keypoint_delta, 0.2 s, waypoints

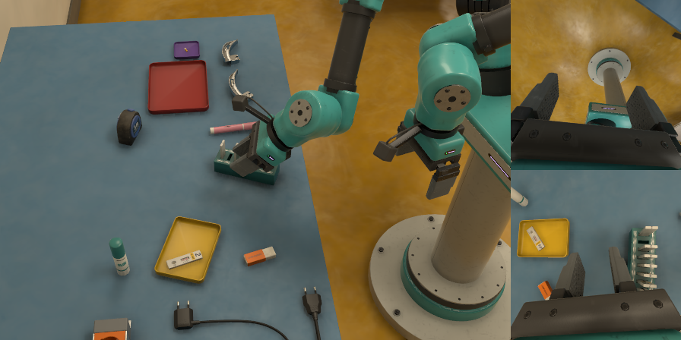R -21 904 844, -70 71 6, 9 1 100, 36. L 285 761 694, 0 100 0, -35 0 94, 94. Camera 1030, 1 74 67, 100 -1 0

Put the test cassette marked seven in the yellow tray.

R525503533495500528512499525 L500500500
